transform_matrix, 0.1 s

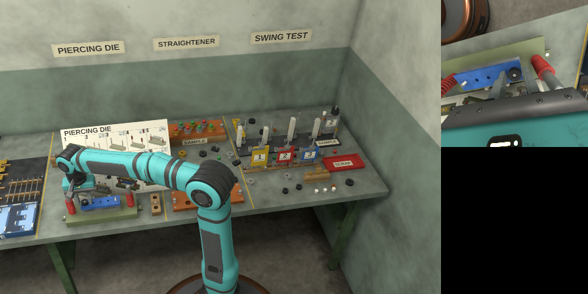R 377 487 84, 0 -1 -100, -5 100 -1, 34. Base. Camera -709 157 1300, 73 -13 -67, -15 -99 3
matrix: -0.999 -0.047 -0.004 0.377 -0.047 0.999 -0.006 0.487 0.004 -0.006 -1.000 0.084; gripper: 0.034
base: 0.000 0.000 0.000

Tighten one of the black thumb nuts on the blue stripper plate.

matrix: -0.769 -0.639 -0.004 0.377 -0.639 0.769 -0.006 0.487 0.007 -0.002 -1.000 0.084
